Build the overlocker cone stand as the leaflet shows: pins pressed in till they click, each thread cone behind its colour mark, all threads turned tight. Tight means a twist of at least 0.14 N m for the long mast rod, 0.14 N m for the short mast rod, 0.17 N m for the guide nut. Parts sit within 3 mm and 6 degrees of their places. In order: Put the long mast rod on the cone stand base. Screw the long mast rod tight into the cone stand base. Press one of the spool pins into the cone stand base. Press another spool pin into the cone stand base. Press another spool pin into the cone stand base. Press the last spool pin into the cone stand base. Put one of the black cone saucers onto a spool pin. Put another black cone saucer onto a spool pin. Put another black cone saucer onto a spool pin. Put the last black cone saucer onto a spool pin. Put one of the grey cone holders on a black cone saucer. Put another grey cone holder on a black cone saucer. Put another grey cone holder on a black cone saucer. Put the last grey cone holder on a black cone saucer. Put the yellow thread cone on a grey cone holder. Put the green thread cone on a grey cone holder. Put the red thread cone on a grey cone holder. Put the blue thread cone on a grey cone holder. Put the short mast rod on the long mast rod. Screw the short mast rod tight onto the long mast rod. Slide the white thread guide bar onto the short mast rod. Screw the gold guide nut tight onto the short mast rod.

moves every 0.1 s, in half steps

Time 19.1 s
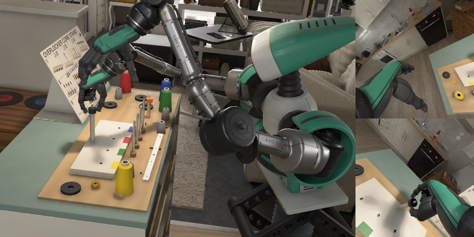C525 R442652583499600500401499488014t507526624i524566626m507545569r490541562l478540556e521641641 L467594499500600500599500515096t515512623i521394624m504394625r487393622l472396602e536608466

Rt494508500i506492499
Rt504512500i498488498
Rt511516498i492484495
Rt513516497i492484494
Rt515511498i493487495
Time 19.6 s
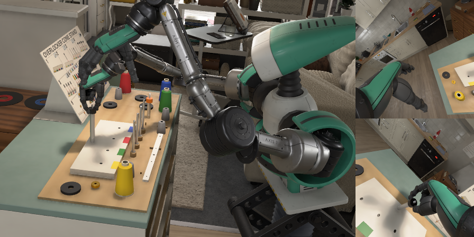C525 R442652583499600500401499488001t502535624i528557625m507545569r490541562l478540556e521641641 L467594499500600500599500515096t515512623i521394624m504394625r487393622l472396602e536608467

hold
Rt515512497i493487494
Rt515514496
Rt515515494i494485493
Rt514517494i494485493
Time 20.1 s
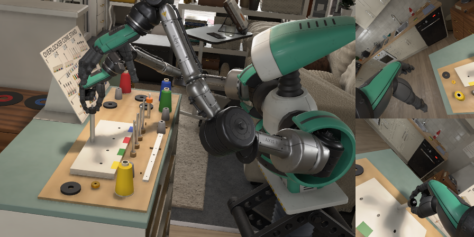C525 R442652584499600500401499488007t507530625i524560626m507545569r490541562l478540556e521641641 L467594499500600500599500515096t515512623i521394624m504394625r487393622l472396602e536608467

Ri495484493
Rt511520494
Ri501483494
Rt502499499i499503500
Rt500496499i499505500
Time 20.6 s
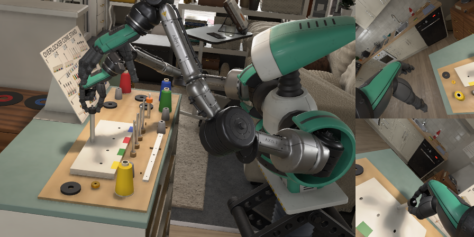C525 R442652584499600500401499488011t515528625i516563626m507545569r490541562l478540556e521641641 L467594499500600500599500515096t515512623i521394624m504394625r487393622l472396602e536608467

Rt498496499i501505500
Rt493499500i506502500
Rt488503500i511498500
Rt486507500i513494500
Rt491508500i509492500
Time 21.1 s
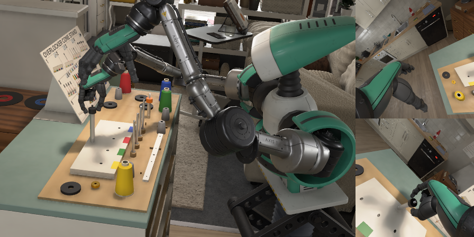C525 R442652583499600500401499488012t503527624i526565626m507545569r490541562l478540556e521641641 L467594499500600500599500515096t515512623i521394624m504394625r487393622l472396602e536608466

Rt500510500i501490499
Rt510515498i494485496
Rt514517497i492483494
Rt515510498i493487495
Rt515510498
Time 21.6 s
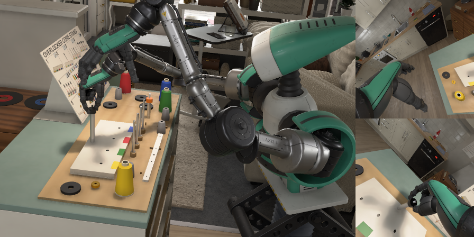C525 R442652584499600500401499488001t502535624i528557626m507545569r490541562l478540556e521641641 L467594499500600500599500515096t515512623i521394624m504394625r487393622l472396602e536608467

Rt515511497i493487494
Ri494486494
Rt514515495i494485493
Rt513517494i494485493
Rt513518494
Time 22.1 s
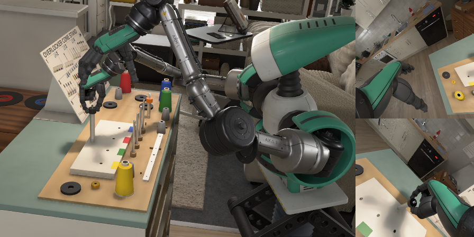C525 R442652584499600500401499488008t509530625i521561626m507545569r490541562l478540556e521641641 L467594499500600500599500515096t515512623i521394624m504394625r487393622l472396602e536608467

hold
Rt510520493i500483494
Rt502500499i497502500
Rt502497499i498505500
R501500498t501496500i499505500
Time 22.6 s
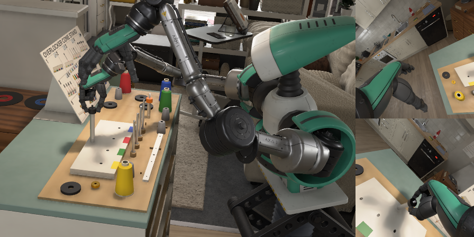C525 R442652584499600500401499488013t514527624i516564626m507545569r490541562l478540556e521641641 L467594499500600500599500515096t515512623i521394624m504394625r487393622l472396602e536608467

Rt497498500i504503500
Rt490501500i510499500
Rt486505500i513495500
Rt487507500i511493500
Rt496509500i504491499
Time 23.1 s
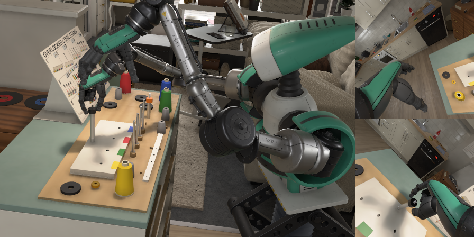C525 R442652584499600500401499488010t501529624i529563626m507545569r490541562l478540556e521641641 L467594499500600500599500515096t515512623i521394624m504394625r487393622l472396602e536608466

Rt506513499i496487497
Rt513517497i492483494
Rt516511498i493487495
hold
Rt515511498i493487495
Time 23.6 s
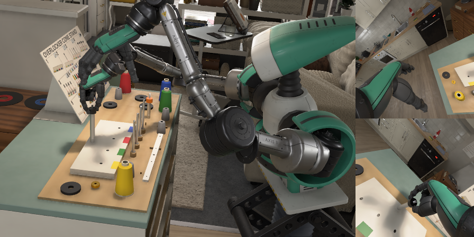C525 R442652584499600500401499488003t504533625i528558625m507545569r490541562l478540556e521641641 L467594499500600500599500515096t515512623i521394624m504394625r487393622l472396602e536608467

Rt514513496i493486494
Rt513515495
Rt513516494i494485493
Rt513518494i495484493
hold
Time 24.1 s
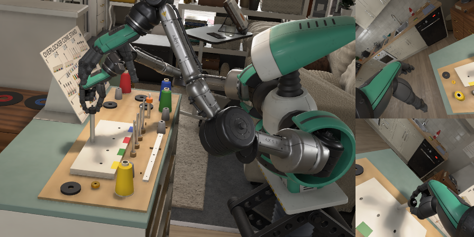C525 R442652584499600500401499488009t510529625i520561626m507545569r490541562l478540556e521641641 L467594499500600500599500515096t515512623i521394624m504394625r487393622l472396602e536608467

Ri498483494
Rt503501499i496501500
Rt502498499i497504500
Rt501496499i498505499
Rt499498500i502503500
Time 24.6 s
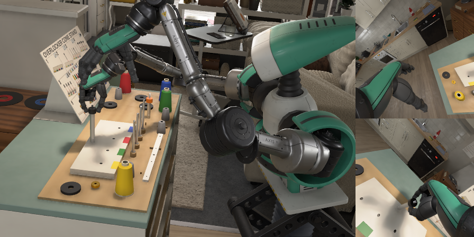C525 R442652583499600500401499488014t514526624i515565626m507545569r490541562l478540556e521641641 L467594499500600500599500515096t515512623i521394624m504394625r487393622l472396602e536608466

Rt493500500i508501500
Rt487504500i512497500
Rt486507500i513493500
Rt492508500i507492500
Rt502511499i499489498
